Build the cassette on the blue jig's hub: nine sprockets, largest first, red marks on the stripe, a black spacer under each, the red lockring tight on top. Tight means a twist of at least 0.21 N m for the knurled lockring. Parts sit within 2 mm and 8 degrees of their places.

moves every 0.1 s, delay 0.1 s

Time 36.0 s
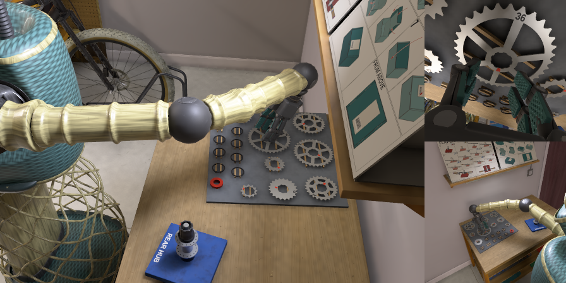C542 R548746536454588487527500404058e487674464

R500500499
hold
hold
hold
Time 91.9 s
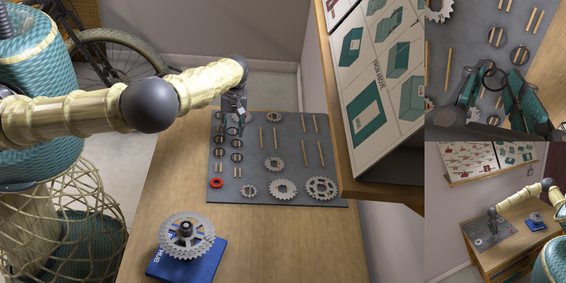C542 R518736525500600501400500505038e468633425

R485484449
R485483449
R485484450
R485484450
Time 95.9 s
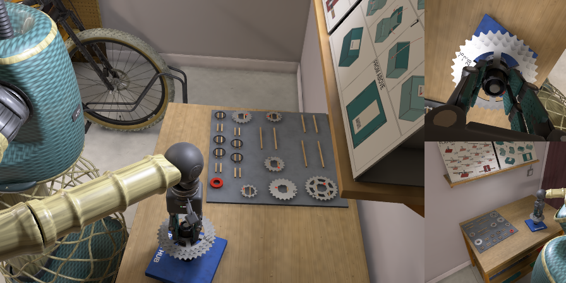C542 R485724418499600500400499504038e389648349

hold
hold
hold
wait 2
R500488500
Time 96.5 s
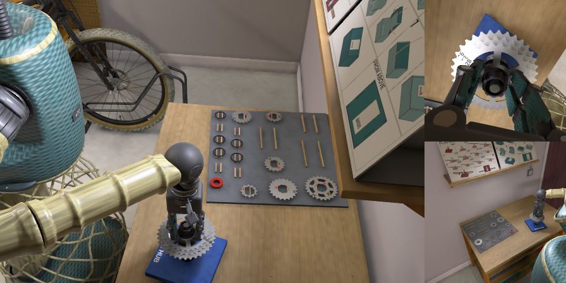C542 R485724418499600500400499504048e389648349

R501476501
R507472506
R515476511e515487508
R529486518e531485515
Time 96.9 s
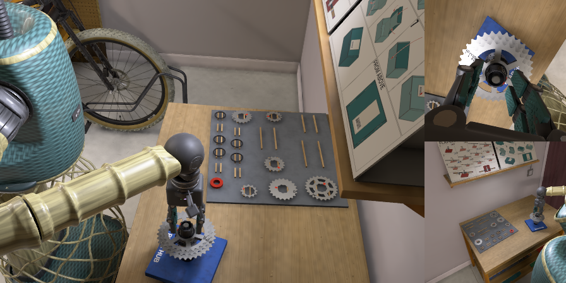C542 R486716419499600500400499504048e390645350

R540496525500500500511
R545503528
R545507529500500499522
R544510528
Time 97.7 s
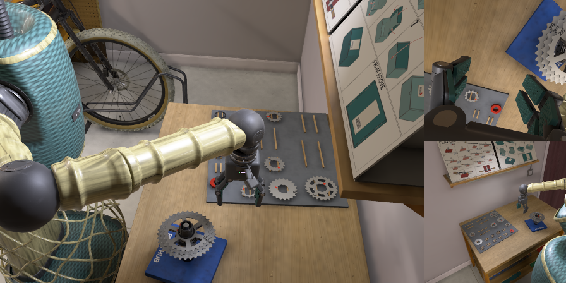C542 R521718440498600500400498504084e427635371

R543519526500500499512
R543520526
R542520526500500499514
R541520526
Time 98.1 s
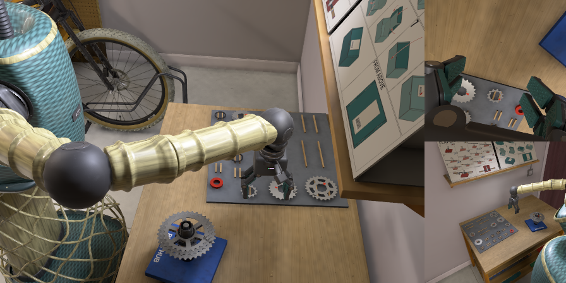C542 R540726451498600500400498504096e445638385

R542520526
R542521526
R542522525
R542522525
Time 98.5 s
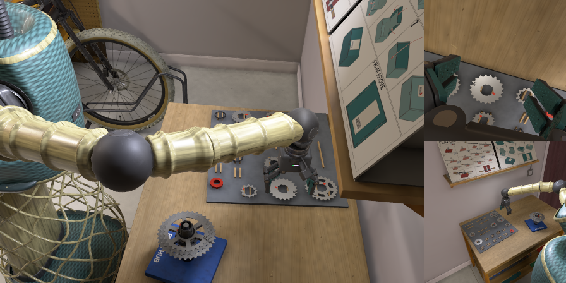C542 R558735462498600500400498504108e461645401

R542522525
R541523525
R539523524
R531519519
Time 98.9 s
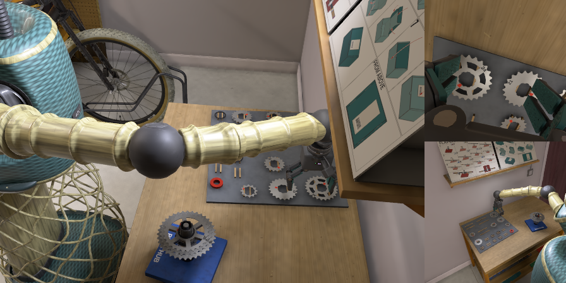C542 R576745473498600500400498504108e474657419

R521514512
R511507505
hold
hold
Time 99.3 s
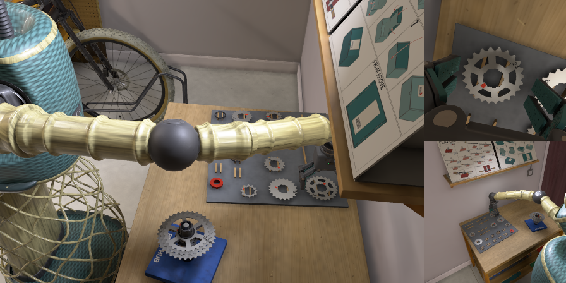C542 R586751479498600500400498504108e480665431

hold
R500503500
R501508501
R501509501
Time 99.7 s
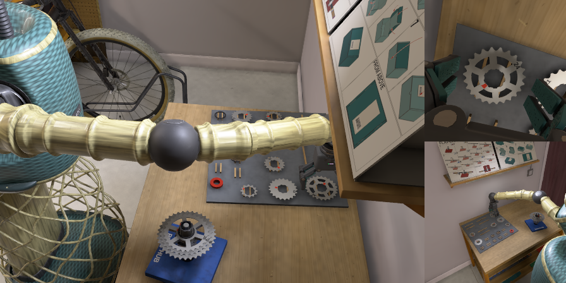C542 R586752479499600500400499504108e480665431

R500506500
R499503500
hold
hold
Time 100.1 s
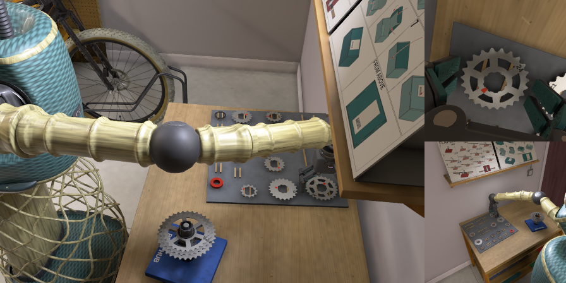C542 R586755479499600500400499504108e481667432

R500500500500500500483
hold
hold
R500499501
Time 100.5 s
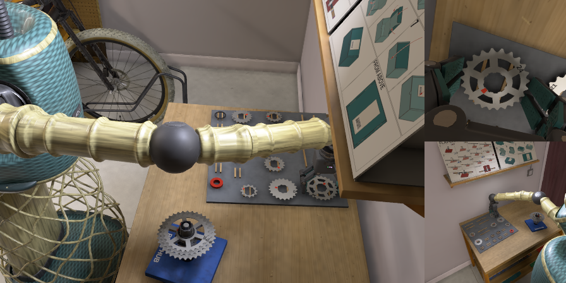C542 R586755479499600500400499504099e481667432

hold
hold
R500500500500500500490
hold
hold
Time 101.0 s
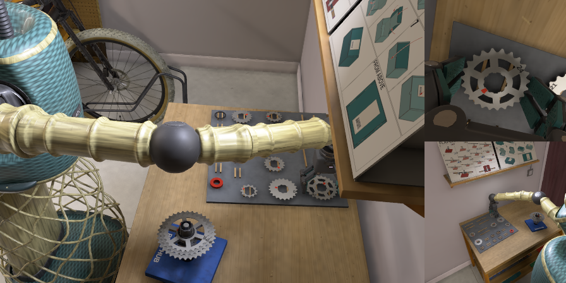C542 R586755479499600500400499504098e481667432

hold
hold
R496488498500498500500
R491475495500495500500
R480468487500491500500
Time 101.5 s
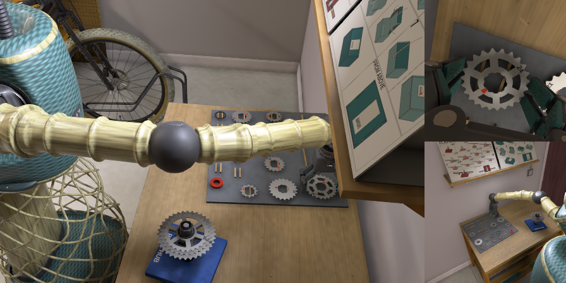C542 R585752479499600500400499502098e480665431

R468469481500485500500
R461473476500480500500
R458477475500477501500
R456480474500475501500
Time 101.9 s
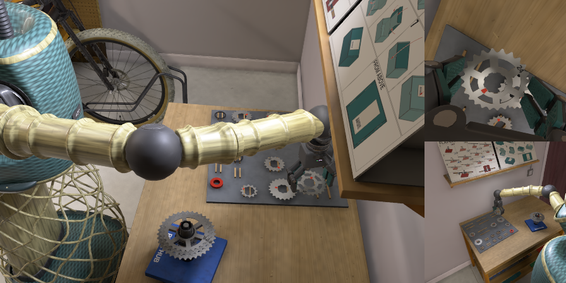C542 R571739470501600500402501478098e471654415

R456481474500474501500
R456481474500475502500
R457481474500475502500
R456481474500474501500
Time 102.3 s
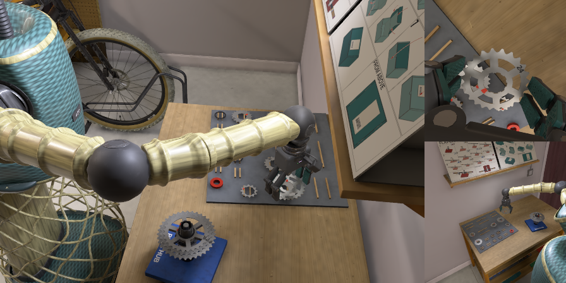C542 R552731459501600500418501443098e457647395

R456480473500474501500
R456481473500475501500
R456482474500475501500
R455484474500474501500
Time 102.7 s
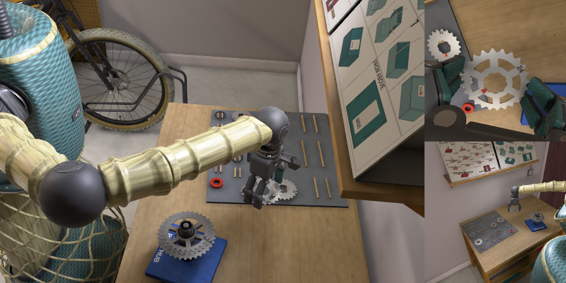C542 R533723448501600501445501416098e441644378

R455485473500474502500
R455488472500474502500
R454490472500474501500
R454494472500475501500
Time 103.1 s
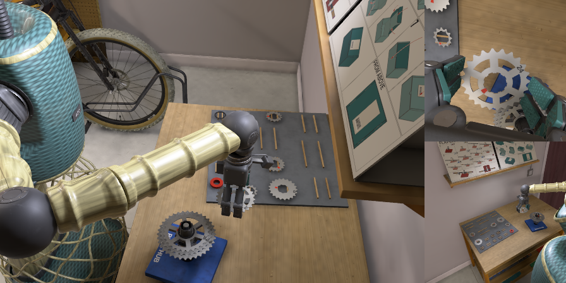C542 R514717436500600501481501402098e422645363

R453497472499475501500
R454502473499476501500
R457504474500479501500
R465507479500483502500
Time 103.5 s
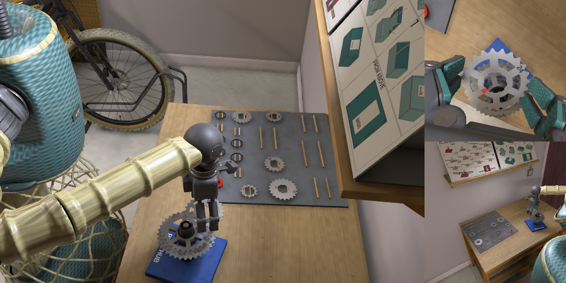C542 R496716426500600501514501401098e401651352

R475508485500487502500
R488507493499493501500
R496505498
R500503501
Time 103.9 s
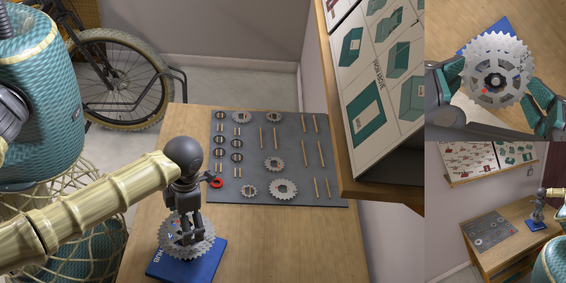C542 R485719419499600501533501406098e389656346

R500501501
hold
hold
R500502500
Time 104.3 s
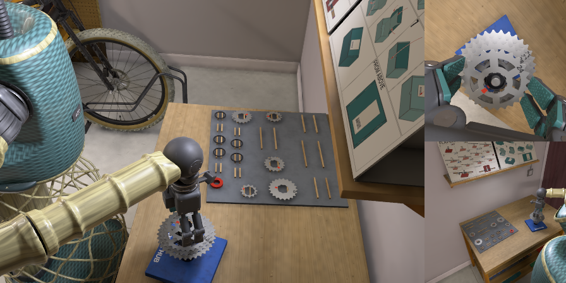C542 R484720419499600501533501405098e389657346

R500504500500499501500
R500503499
R501501499500500500500
R501501501
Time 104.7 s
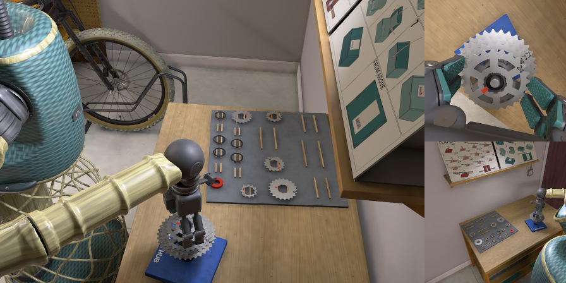C542 R485721418498600501533502406098e390657346

R500501502
R500501501
R499501500
R499500500
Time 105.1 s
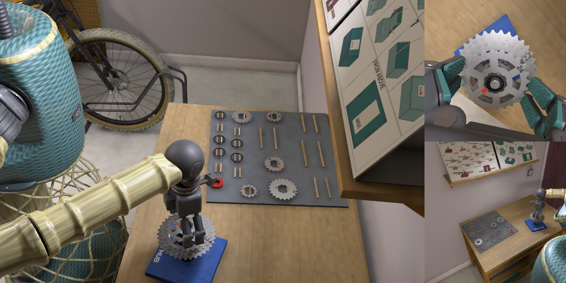C542 R485722419498600501533502406098e390657346

hold
hold
R500507500
R500514500
R500512501
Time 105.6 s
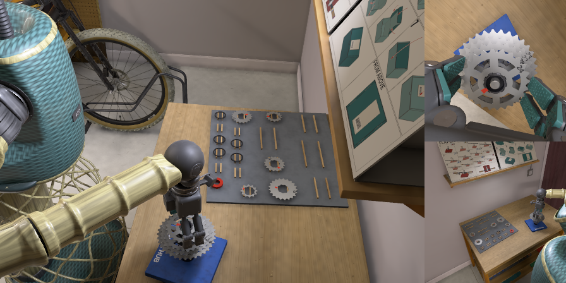C542 R485723419498600501533502406098e390657346

R500507501
Re500505499
hold
hold
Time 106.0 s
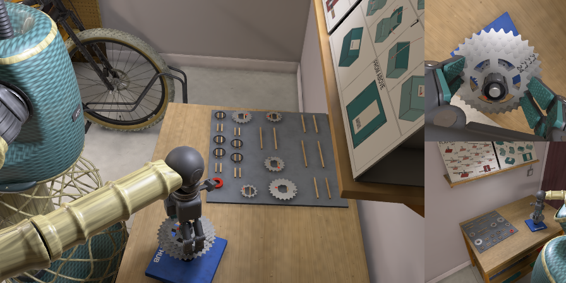C542 R485726419498600501533501406098e390659346

R500500500
R500500500500500500510
R500500500500500500509
hold
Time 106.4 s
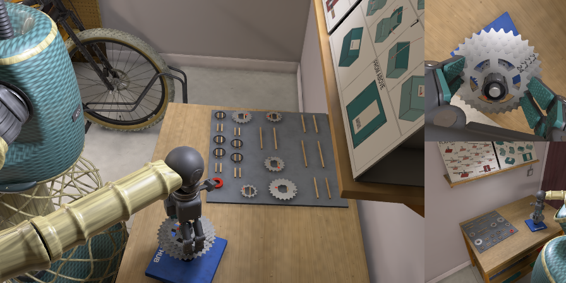C542 R485726419498600501533502406099e390659346

R500500501
hold
hold
hold
R499487501
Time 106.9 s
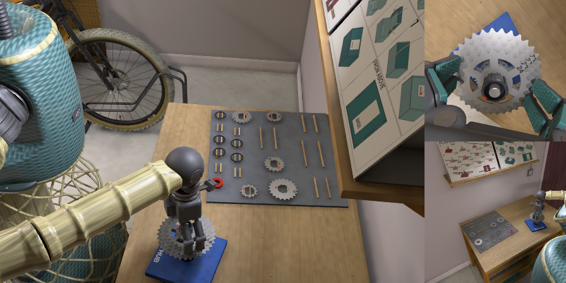C542 R485727419498600501533502406107e390659346

R500475501500501500500
R501468504500505500500
R503470510500510500500
R509479524500517500500
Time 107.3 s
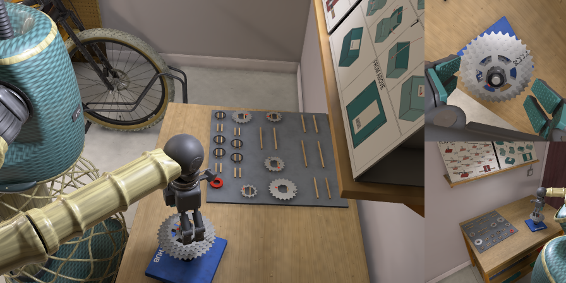C542 R485716420499600501528502404107e390657346

R515489538500523500485
R519498546500526500500
R519504549500528500471
R518509549500529500500e543485524
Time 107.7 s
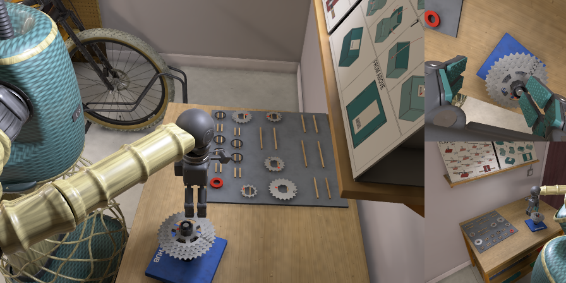C542 R492712436499600501493501400086e402648353

R519513548500530499500
R519516548500530499500
R518517547501530499486
R518519547501530500500
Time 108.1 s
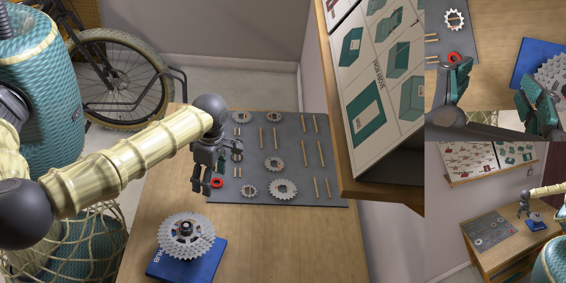C542 R499717454499600500455500411078e421641365

R518520546501529500482
R518521545500529499500
R517522544500530499500
R518522545500530499500e537501537
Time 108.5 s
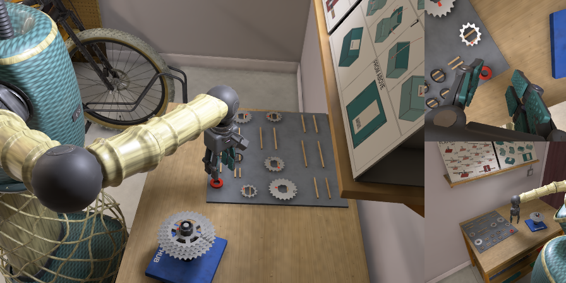C542 R508727476499600500417500444049e439637380

R518522545501530499500e536503539
R518524544501530500500
R517524544501529500500
R517525543501528499500
